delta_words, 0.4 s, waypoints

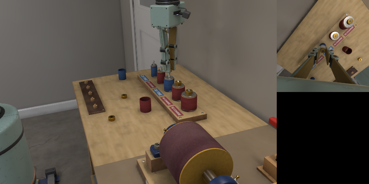R 99 369 1070, 0 100 0, -61 0 -79, 24. Base. Camera 1300, -3 41 91, 100 6 0

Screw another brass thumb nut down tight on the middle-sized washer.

R down 4 tipaway 0 close 8 B500500500
